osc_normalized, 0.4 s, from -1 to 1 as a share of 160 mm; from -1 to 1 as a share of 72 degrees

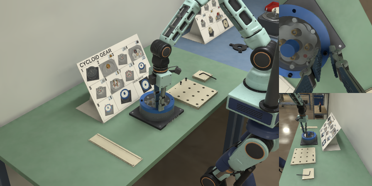R 344 328 84, 0 0 -100, -95 31 0, 19. Base. Camera -505 1442 1064, 55 -63 -55, -76 -65 0

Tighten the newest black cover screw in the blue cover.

[-0.001, 0.002, 0.001, -0.001, -0.002, 0.003, 1.00, 0.000, 0.000, 0.000]
